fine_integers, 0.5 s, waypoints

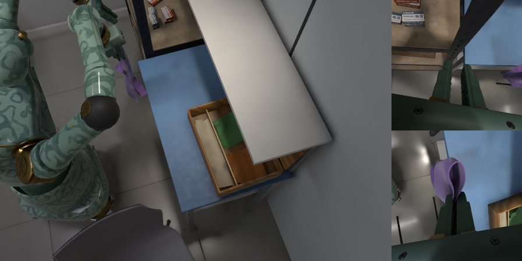R 505 8 234, 30 -2 -95, 95 -9 30, 3. L 546 208 202, 55 -24 -80, -34 -94 5, 14. Base. Camera 437 -703 1144, 18 35 -92, 89 -45 0
50509,760,23410,21428,19611,3141,317,54606,20785,20171,28036,-4627,9184,1406,0,0,0

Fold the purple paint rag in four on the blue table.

50432,766,23230,21435,19618,3128,0,54607,20785,20170,28038,-4628,9183,1406,-21,0,2
